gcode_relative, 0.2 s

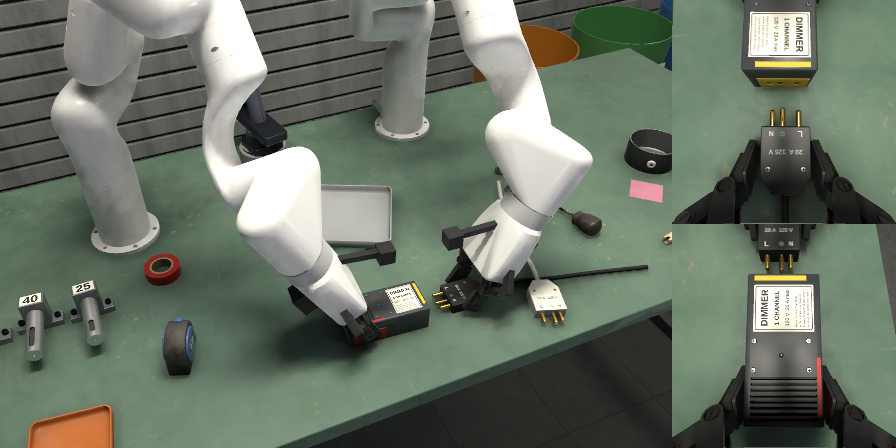R 502 -98 36, 13 47 -87, 96 -27 0, 67. L 550 84 29, -13 -48 -87, -96 27 0, 54. Camera 1045 -472 774, -65 40 -64, 55 84 -3

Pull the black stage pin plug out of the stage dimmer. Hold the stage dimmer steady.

T1 G91 G1 X0.1 Y0.0 Z0.0 A0.0 B0.0 C0.0 S88.9
T2 G91 G1 X0.1 Y-0.1 Z0.0 A0.0 B0.0 C0.0 S75.3
